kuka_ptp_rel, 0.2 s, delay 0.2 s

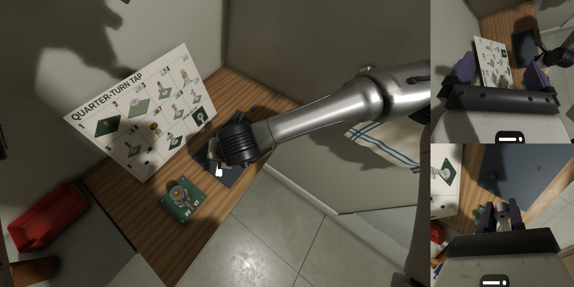R joints 113 24 -115 127 -103 61 116, 422 -37 133, 31 14 -94, -14 -97 -20, 26. L joints 98 26 -40 93 -95 100 -4, 530 103 518, 48 -54 -70, -87 -42 -27, 94. Torso joints 263. Base. Head -4 62. Camera 225 -5 574, 47 -4 -88, -8 -100 0

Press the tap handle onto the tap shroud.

R: PTP_REL {A1 0.46, A2 -6.67, A3 2.24, A4 -3.32, A5 8.39, A6 1.15, A7 -13.19}
R: GRIP(0.0)
L: PTP_REL {A1 -0.10, A2 0.04, A3 0.00, A4 0.13, A5 -0.02, A6 -0.04, A7 0.05}
